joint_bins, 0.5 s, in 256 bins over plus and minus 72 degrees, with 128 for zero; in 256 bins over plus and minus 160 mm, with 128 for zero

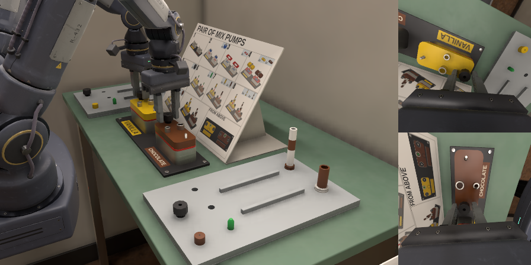R joints -19 34 10 102 -28 58 -51, 423 -50 73, 0 0 -100, -99 -13 0, 35. L joints -22 25 -10 107 -19 53 42, 424 150 73, 0 0 -100, -29 96 0, 35. Torso joints 491. Base. Camera 83 -877 439, 42 80 -42, 88 -47 -1

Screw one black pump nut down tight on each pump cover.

143 131 149 128 116 133 33 81 110 130 105 128 140 126 221 82 128 128 128 128
